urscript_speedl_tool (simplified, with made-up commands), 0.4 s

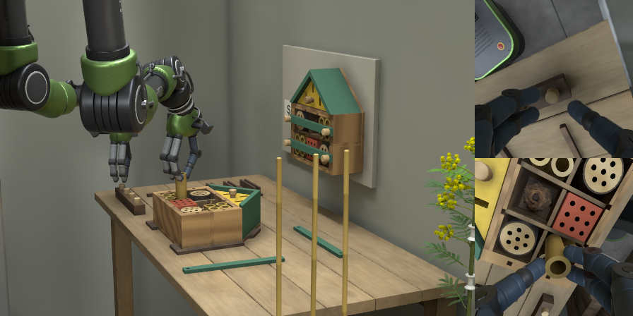R -129 422 1736, -6 100 -4, -60 -6 -79, 16, tips 0 -15 145, 12 18 146, -12 19 146. L -306 492 2008, -1 100 -9, 13 9 99, 27, tips 0 23 145, 12 -22 147, -12 -22 147. Base. Camera 555, 0 22 98, 100 1 0

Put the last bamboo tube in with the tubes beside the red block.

right: speedl(in_tool([0.007, -0.007, 0.069, 0.00, 0.00, 0.00]), a=5)
right: rq_move(252)
right: set_thumb([0.000, 0.000, 0.000])
right: set_index([0.000, 0.000, 0.000])
right: set_middle([0.000, 0.000, 0.000])
left: speedl(in_tool([0.000, 0.000, 0.000, 0.00, 0.00, 0.00]), a=5)
left: rq_move(200)
left: set_thumb([0.000, 0.000, 0.000])
left: set_index([0.000, 0.000, 0.000])
left: set_middle([0.000, 0.000, 0.000])
set_base([0.000, 0.000, 0.000])
